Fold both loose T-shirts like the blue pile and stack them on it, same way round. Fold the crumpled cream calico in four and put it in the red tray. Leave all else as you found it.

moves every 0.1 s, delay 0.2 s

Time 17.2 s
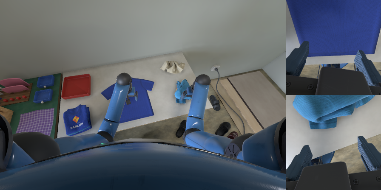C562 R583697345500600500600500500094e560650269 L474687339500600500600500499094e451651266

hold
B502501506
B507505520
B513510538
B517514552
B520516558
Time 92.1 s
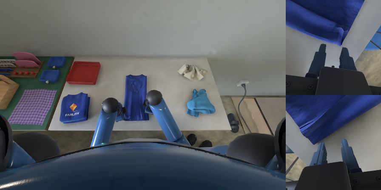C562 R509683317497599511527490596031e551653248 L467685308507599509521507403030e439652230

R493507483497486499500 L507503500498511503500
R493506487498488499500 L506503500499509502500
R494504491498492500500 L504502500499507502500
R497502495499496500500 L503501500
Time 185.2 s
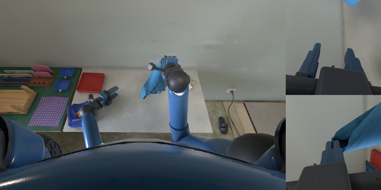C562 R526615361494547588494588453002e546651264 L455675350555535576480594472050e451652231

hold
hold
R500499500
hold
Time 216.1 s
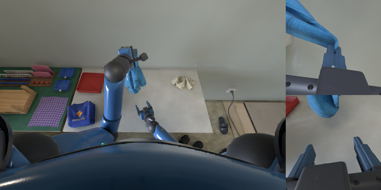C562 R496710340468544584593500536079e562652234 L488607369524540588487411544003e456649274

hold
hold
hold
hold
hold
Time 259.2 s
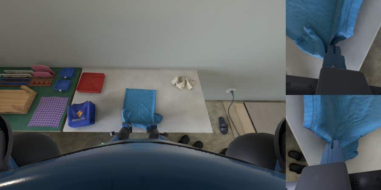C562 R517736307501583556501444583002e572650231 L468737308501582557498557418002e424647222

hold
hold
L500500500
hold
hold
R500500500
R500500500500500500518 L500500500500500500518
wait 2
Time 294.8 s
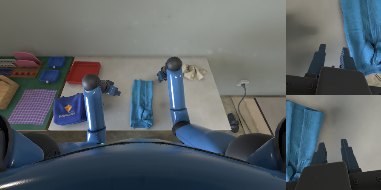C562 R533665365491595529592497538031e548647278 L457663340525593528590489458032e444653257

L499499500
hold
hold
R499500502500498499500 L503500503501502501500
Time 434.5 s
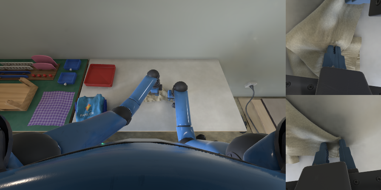C562 R553704348501599517600500495024e553653259 L526703358520598496478501402002e473636293

R499498499
R498498499501499500500
R497499499
R497501499500500500500
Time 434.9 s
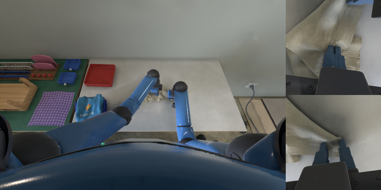C562 R553703348501599517600500496024e553653258 L526703357520598496478500402002e473636292

R499505500
R500508500
hold
hold
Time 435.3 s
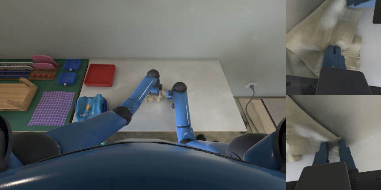C562 R552704348501598518600500496024e552653258 L526703357520598496478500402002e473636293

hold
R500507500499500500493
R499508500
R498508500500500500500
R498508500500500500504
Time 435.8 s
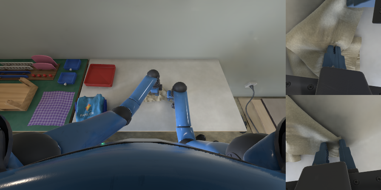C562 R552704348501598517600500496024e553653258 L527703358520598496478501402002e473636293

R498508500500500500493
hold
R498508500
R497508499499500500504
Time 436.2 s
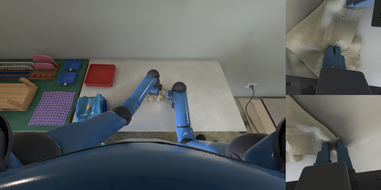C562 R552704348500598518600500496018e553653258 L527703358520598496478501402002e473636293

hold
R498508499499500500496
hold
hold
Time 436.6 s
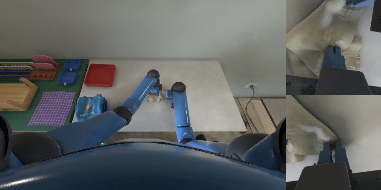C562 R551704348501598518600500496011e552653258 L527703358520598496478501402002e473636293

hold
R500508499500500500497
hold
hold
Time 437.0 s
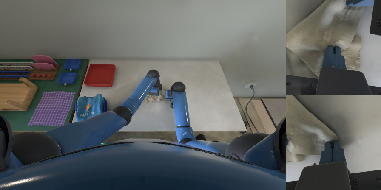C562 R550704348500598518600500496006e552653258 L527703358520598496478501402002e473636293

hold
R498504498499501503500 L498501501501502498500
R496500497498504506500 L496497501503504496500
R493495496498506510500 L494493501505506493500
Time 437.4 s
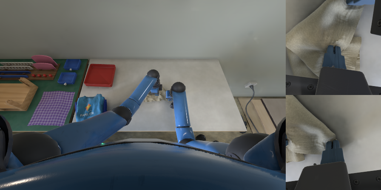C562 R550704348500598518600500496002e552653258 L527703358520598496478501402002e473636293

R490490495498508513500 L492490501506508491500
R489488494498509513500 L491489500507509492500
R488490494499510512500 L491491501507510494500
R486492495498511512500 L492494502507512495500
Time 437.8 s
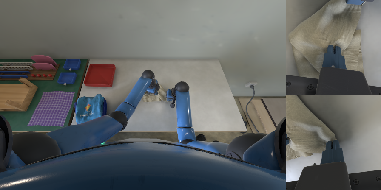C562 R547701345486598516598516485002e553653256 L523700358531595501469511406002e468640287

R485493495497511512500 L492495504507512496500
R484494495498511511500 L491495505507512497500
R482495494498511511500 L490496506507513497500
R481495495498511511500 L491496506507513497500
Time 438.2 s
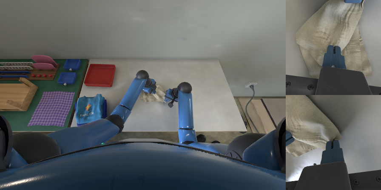C562 R541698344473595516591531471002e553653255 L520697359538593505456522413002e463643284

R481495496498511511500 L491496506507512497500
R480497498497511511500 L491498507507512498500
R480498499497511511500 L492499507507513498500
R480500501496511511500 L492500507507513499500
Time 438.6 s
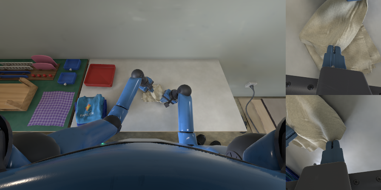C562 R532695341460589519576545453002e553653251 L516695362543590507440535428002e460644284

R479501502494511511500 L492501507507512500500
R479501503493511510500 L492502508507512500500
R478502504493511510500 L492502509507513500500
R478502505494511510500 L493503510508513501500
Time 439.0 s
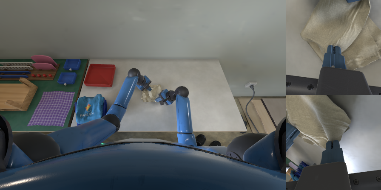C562 R523696342449583520559551438002e553653250 L512696365546589508428542445002e458644285

R479503506494510510500 L493504510508512501500
R481504506493510509500 L494504508507512502500
R482505506491510508500 L495505508506512502500
R482507506490510508500 L495506509506512503500
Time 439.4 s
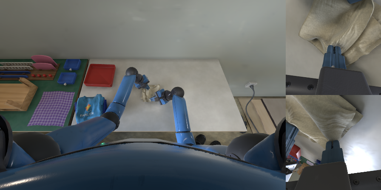C562 R513697344440577521540552425002e552653252 L509697369547588509418546465002e458643287

R484508507491510508500 L495507508506511503500
R487507506493508506500 L496507506505509503500
R491505504495506504500 L498505505504506502500
R496503502 L499502502502503501500
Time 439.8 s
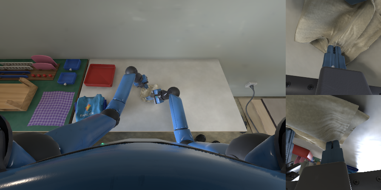C562 R506700347434573520522544413002e552653255 L507700373544589508412545484002e458641291

R499501500499501501500
R500500500
hold
R500500500500500499510 L500500500500500500510
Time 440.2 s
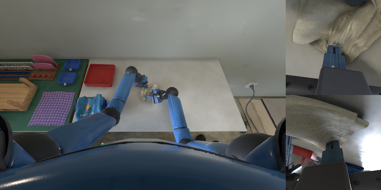C562 R504701348433571520517541411002e551653257 L506701374543590509411544489002e458640292

R499500500500500499506 L500500500500501501507
R499500500501500499511 L499500500500501502513
R499500500501501499500 L498500501500500503500
R499500499500501498514 L498501501499500503512
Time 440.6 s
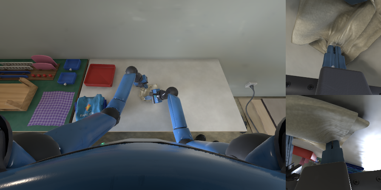C562 R504701348434572520518541411002e551653257 L506701374543590509411544490002e458640292

R498500499500500498500 L498500501499501503500
R498501499500500498500 L498500501
L499500500500500501500
L499500500500500501500
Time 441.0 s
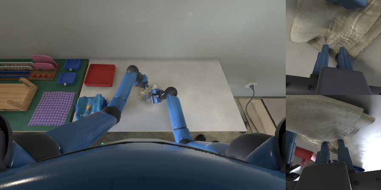C562 R503700348436573521518542411019e551653257 L505701374539592507409539490022e459639294

hold
L500500500
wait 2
R504495499 L494496499
R509488498 L489491499
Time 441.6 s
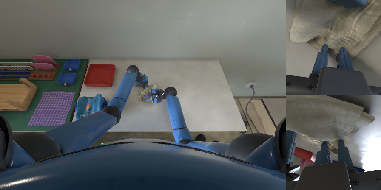C562 R503700348436574522518542411019e551653256 L505701374538592507408538490022e459639294

R516481497503497497500 L491486499
R523477495506494494500 L496483498
R527477495507492492500 L499482497
R529479495507492491500 L500483497
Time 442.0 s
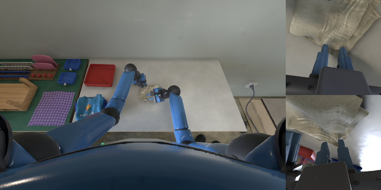C562 R509694347438575522522544413020e552653255 L502697374538592507408539490022e458640292

R530481495507492491500 L501485497
R531483494507491491500 L501487496500500501503
R532486493507491491500 L502489495
R533488492506492491500 L504491495500501502506
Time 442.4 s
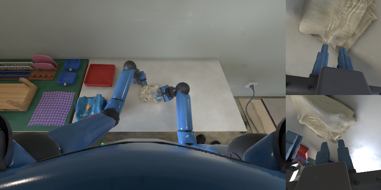C562 R520686345444580523536548420020e552653253 L502690373538592508408538490022e457641291

R533489491505492491500 L508492494500502503500
R534490491504492491500 L511492493500502502504
R534491491504492492500 L513494492500501502500
R534491490505492492500 L514495492500501502503
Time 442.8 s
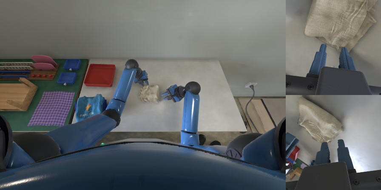C562 R536680341454585524555549432020e553653251 L504686370535593507407535492032e459641290

R534491489505492492500 L515496492500502503500
R533491488505492491512 L515497492
R532491487506491490500 L515499493500501503500
R532491486507491489524 L515500493500502504500
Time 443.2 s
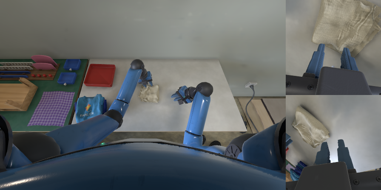C562 R552676336461588526568547443020e554653250 L511684366531595506405532494035e462641289

R532491485507491488500 L516500493500502504500
R531491485507491488513 L516501492500501504504
R531491484507491489500 L518502492500501504500
R530491483506491489506 L518502493500502503500
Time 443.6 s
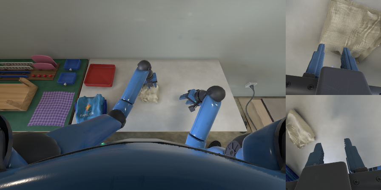C562 R566672330472591531582539459051e553653247 L517684363526596506404526496035e466640289

R524492486505493491500 L515501495500502503500
R516495490504495494500 L511501497
R508498495502498496500 L506501498
hold
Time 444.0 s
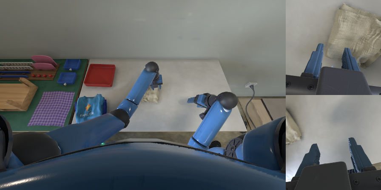C562 R577668323481591536591530472060e551653243 L524685361521598505402521498039e470638290

hold
hold
hold
L503504499500501502500
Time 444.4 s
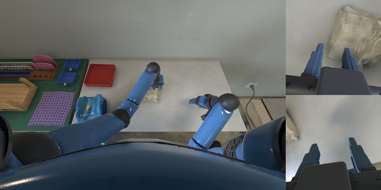C562 R579668323483591537592528473060e550653242 L525685360521598505402522498039e471638290

L505510499500502504504
L507516499500504507500
L507520498500505508500
L505523498501504507500
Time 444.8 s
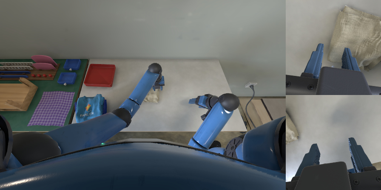C562 R579668323483591537592528473060e550653242 L527688360517598505401517500039e473637290

L503523499501502505500
L501518499500501503500
R500499500 L500513499500501502500
L499507499
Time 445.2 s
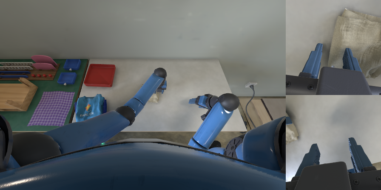C562 R579668323483591537592528473060e550653242 L529698359508600504400508505043e477634292

hold
hold
L500500500
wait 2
L500501500
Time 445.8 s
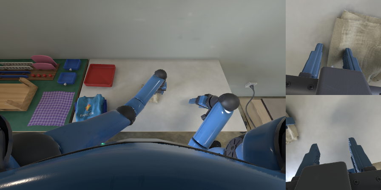C562 R579668323483591537592528473060e550653243 L529701359507600504400506506043e478634292

L501504500
L501505500
L500505500501500500500
L500505500
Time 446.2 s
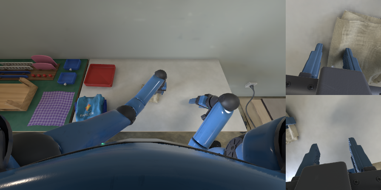C562 R579668323483591537592528473060e550653243 L529702359507600505400506506043e478634292

L500505500
L500504500
L500500500
hold
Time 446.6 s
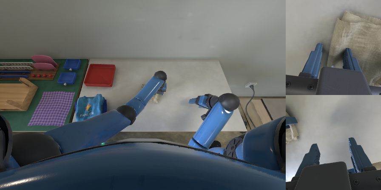C562 R579668323483591537592528473060e550653243 L529704360507600505400506506043e478634293

hold
hold
hold
hold
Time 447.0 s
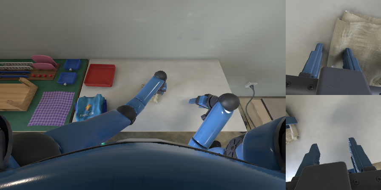C562 R579668323483591537592528473060e550653242 L529703359507600505400506506043e478633292

L498501500500500500494
L497501500
L496501500500500500494
L496501500
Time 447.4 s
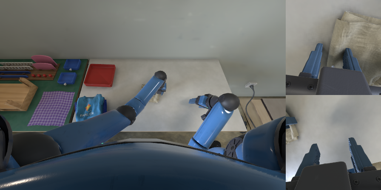C562 R579668323483591537592528473060e550653243 L529703360507600505400506506043e478634293

L497501500500500500494
L497501500500500500494
L497501500500500499494
L497501500500500499494
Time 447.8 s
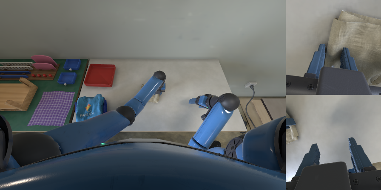C562 R579668323483591537592528473060e550653243 L527704360506600505400506506031e478634292

L497501500500500500494
L496501500500500500494
L496501501500500500494
L497501501
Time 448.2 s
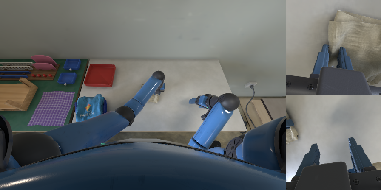C562 R579668323483591537592528473060e550653243 L526704360507600505400506507019e477635292

L497501500500500500494
L496501500
L497502500500500500497
hold
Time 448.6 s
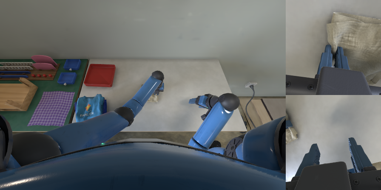C562 R579668323483591537592528473060e550653243 L525704360507600505400506507010e476635291

L499502500500500500497
hold
hold
hold
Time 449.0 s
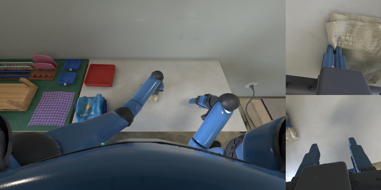C562 R579668323483591537592528473060e550653243 L524703360507600506400507507004e475636291

hold
L499497500
L497491500499500501500
L496485500499500502500
L495478500500499502500
L494476500500499503500
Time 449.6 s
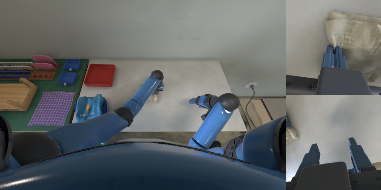C562 R579668323483591537592528473060e550653243 L524702360506600505400506507004e475636291

L493477500500499503500
L492477500500498504500
L490478500499498505500
L489478501499498505500
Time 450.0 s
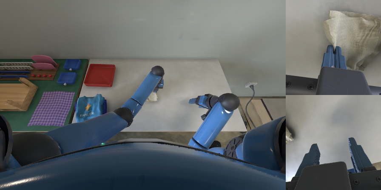C562 R579668323483591537592528473060e550653243 L521693360503600505400503506004e475636291

L488479501500497505500
L489484501
L492488501500499502500
L495494500500499502500
